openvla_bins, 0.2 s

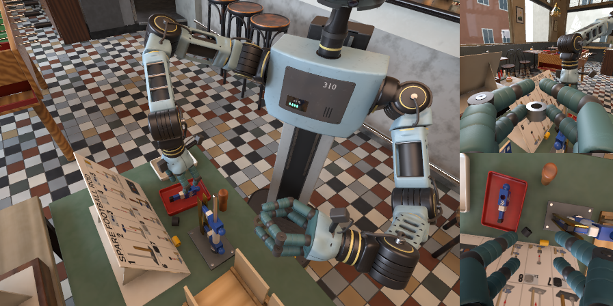R -135 80 776, 6 66 75, 69 52 -50, 42, tips 18 -29 131, 19 29 131, -19 29 131, -19 -29 131. L 67 124 502, -93 -27 23, 35 -65 67, 4, tips 19 11 129, 19 -9 128, -19 -18 131, -19 19 131. Base. Camera 847, 3 -71 -70

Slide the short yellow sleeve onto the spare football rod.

123 122 134 128 130 133 97 128 128 128 128 128 128 128 128 128 128 128 128 119 125 131 128 132 132 8 128 128 128 128 128 128 128 128 128 128 128 128 128 128 133
